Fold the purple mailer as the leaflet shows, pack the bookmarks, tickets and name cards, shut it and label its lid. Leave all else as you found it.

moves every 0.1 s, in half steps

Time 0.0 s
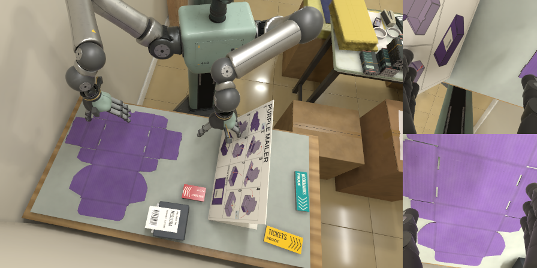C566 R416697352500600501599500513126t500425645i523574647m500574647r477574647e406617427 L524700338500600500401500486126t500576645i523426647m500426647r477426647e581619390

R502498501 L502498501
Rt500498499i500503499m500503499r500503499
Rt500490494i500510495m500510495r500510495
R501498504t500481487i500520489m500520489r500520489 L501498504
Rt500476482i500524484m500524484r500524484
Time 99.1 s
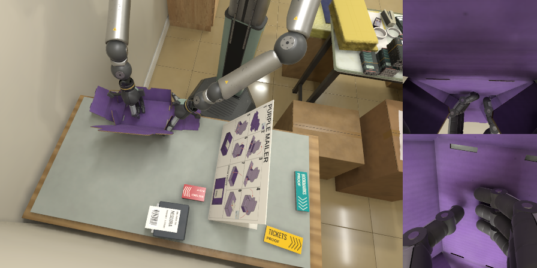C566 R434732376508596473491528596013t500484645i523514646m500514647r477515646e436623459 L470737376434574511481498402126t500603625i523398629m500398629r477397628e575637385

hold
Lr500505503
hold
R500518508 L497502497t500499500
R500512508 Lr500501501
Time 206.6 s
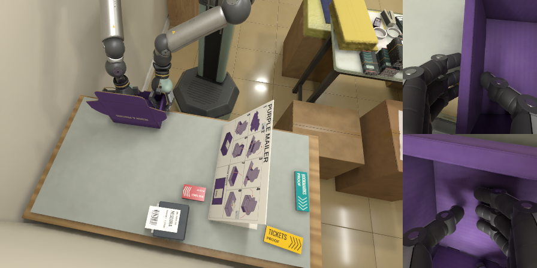C566 R427732378505596473493527596013t500484645i523514646m500515647r477515647e424620461 L463730382494585447401501514019t500521644i523484647m500484647r477484647e533631422

L496506499i500518493r500513495
Ri500533506 L496504499501502504500t500478490
L496502499502502508500
L496500501503500512500t500482492m500514495
Rm500501501 L494496501503500514500
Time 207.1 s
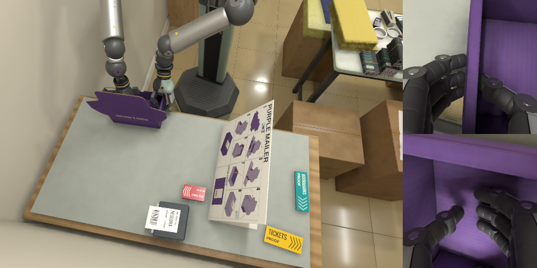C566 R427732378505596473493527596014t500484645i523514646m500515646r477515647e424620461 L464730382490585448401497513005t500512642i523490644m500490644r477489645e537631420

L494494501501502514500t500486494i500513496m500512496r500511497
Rm500500501 L496492501501502512500
L496490501501502512500m500511496
L496488501501500512500t500483492i500512495m500511496r500511496
Ri500533505
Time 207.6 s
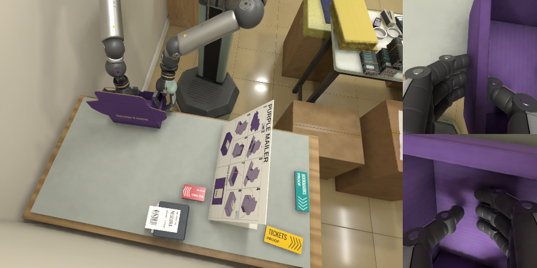C566 R427732378505596473493527596013t500484645i523514646m500515647r477515647e424619461 L465730382482584449402487514005t500514643i523493645m500491645r477490646e544631417

Lt500481491
hold
hold
Rm500501500 L494496499498500490500
Ri500532506 L494500499497500478500
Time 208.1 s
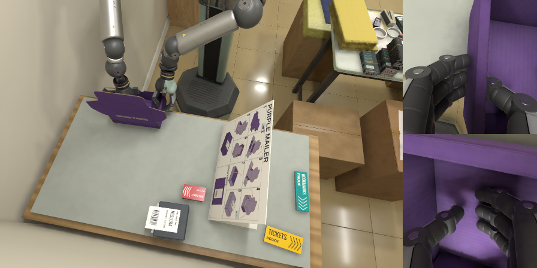C566 R427732378505596473493527596013t500484645i523515646m500514647r477515647e424619461 L464730382484584449402490514004t500513643i523493645m500491645r477490646e543631418

L492502502497500472500t500483491
Ri500531506 L492504502497500470500
L492508502497500470500
Rm500500501 L494510501498502474500t500485493i500515494m500511495r500508497
Ri500531506m500500501 L497508503498502484500
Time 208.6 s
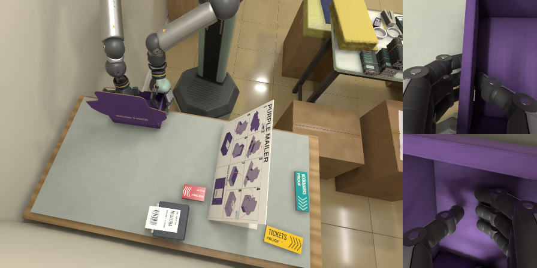C566 R427732378505596473493527596013t500484645i523514646m500514647r477515647e424620461 L464730382507583445402517514004t500512642i523489646m500491646r477492645e524632428

L499508502500500492500i500517493m500512495
Ri500531506m500501500
L499508502502502500500
Ri500530506 Lt500486494i500518491r500507497
hold
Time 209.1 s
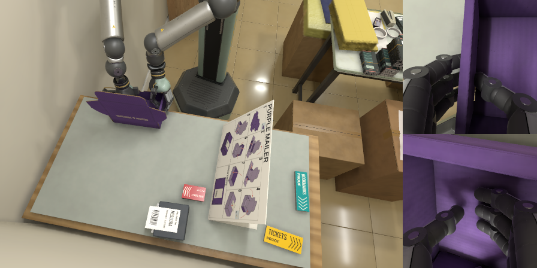C566 R427732378505596473493527596013t500484645i523514646m500514646r477515647e424620461 L464730382508583445403518513004t500512642i523489646m500491646r477492645e522632429

Lt500489496i500513495m500510496r500505498
L498510500t500493498i500511496m500507497r500503499
Lt500496499i500510496m500506497r500501499
L499512502t500498500i500509497m500505498r500500499
L498514500t500499500r500499500
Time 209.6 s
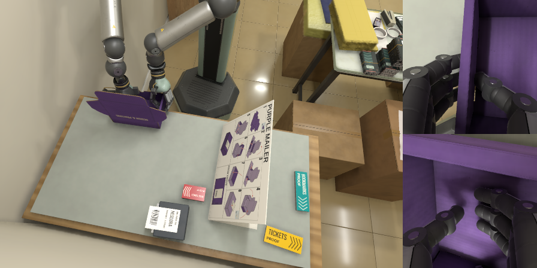C566 R427732378505596473493527596013t500484645i523514646m500514646r477515647e424620461 L464730382508583445403518513005t500513643i523489646m500490646r477491645e522632429

Rm500502501 Lt500500501i500508497
Lm500504498r500499501
Ri500529507 Li500507498m500503499r500501500
L497508503t500499500i500506498
Lm500502500
Lt500499500
Li500505499m500502500
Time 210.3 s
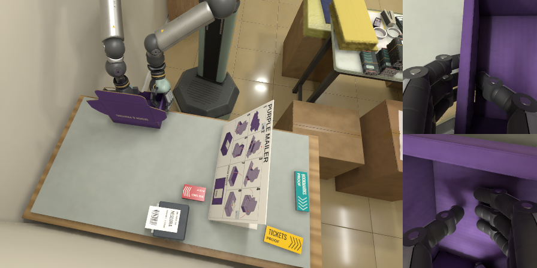C566 R427732379505596473493527596012t500484645i523514646m500514646r477515647e424620461 L464731382508583445403518513007t500514644i523489646m500490646r477491646e522632430

Rm500503501 L498502500502502501500t500499500i500502500m500501500
L498500500503504503500t500501500i500500499m500500499r500499500
L498496499501502506500i500500499m500500499
Ri500530506 L500486498502500510500t500502500i500500499m500499500r500498500
L500464498502500518500i500500499m500499500
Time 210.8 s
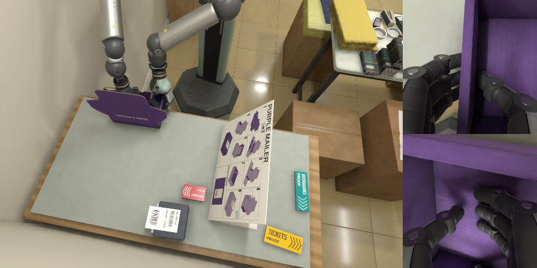C566 R427732378505596473494527596013t500484645i523514646m500514646r477515647e424620461 L464729381502584446402512515010t500516645i523487646m500488646r477489646e526631426

L501442498503502522500t500503500i500498500m500497500r500497500e574476449
Rm500504501 L502426493504502517500t500507500i500493500m500492500r500491500e558470459
L499422488506500509500t500506500i500492500m500491500r500489500
L493438481511500512500i500494500m500494500r500492500
L487460474517500518500t500498500i500502500m500502500r500502500
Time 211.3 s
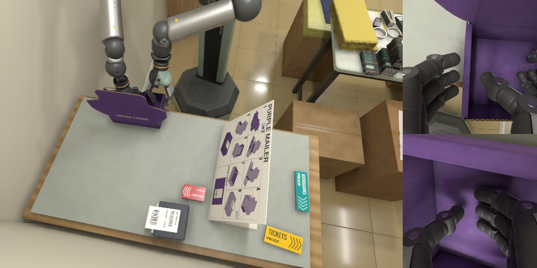C566 R427732378505596473493527596013t500484645i523514646m500514646r477515647e424619461 L463711378488587452401495515025t500522645i523479646m500480646r477479646e540623416

L473476457519500528500t500496500r500504500
L464490447521500536500
L480508460516500541500t500496500i500504500m500503500r500504500
L498520484508500541500t500494498
L506526499503500528500t500500501i500500501m500500501r500500501
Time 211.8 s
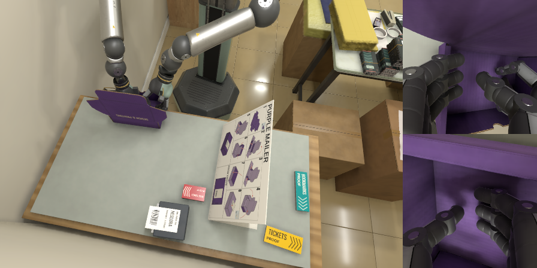C566 R427732378505596473494527596013t500484645i523514646m500515646r477515647e424619461 L457712370460585465408462512014t500516644i523485646m500485646r477485646e554625412

Ri500529506 L502524501t500499500i500501500m500501500r500500501
L499524502t500492498i500504499m500504499r500504499
L498524500t500484493i500509497m500509497r500508497
Lt500501500i500500501m500500501r500497501
L499514502t500506502i500498501m500498501r500492503
